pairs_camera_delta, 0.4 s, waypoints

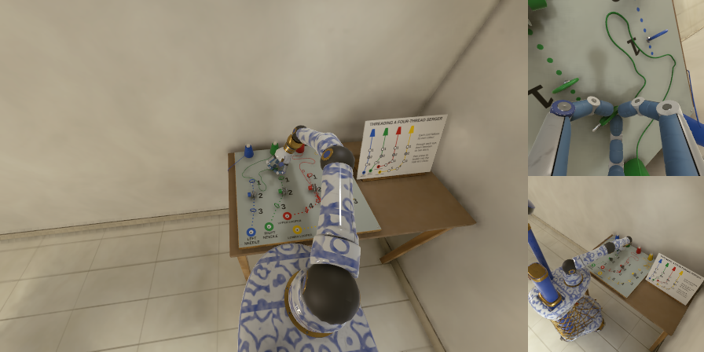R 48 -34 1012, -47 62 63, -60 -74 28, 9, tips 0 -13 132, 10 6 131, -11 7 133. Base. Head -6 51. Camera 1569, 0 -62 -78

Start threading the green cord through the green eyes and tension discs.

position x=+6 y=-30 z=-16 rotation rx=-3.7 ry=+12.5 rz=+7.7 grip=-2 thumb thumb_x=+0 thumb_y=+1 thumb_z=-1 index index_x=+0 index_y=+0 index_z=+0 middle middle_x=+1 middle_y=-2 middle_z=-1 | base forward=+0 left=+0 turn_left=+0.0 | head pan=+0.1 tilt=+0.0
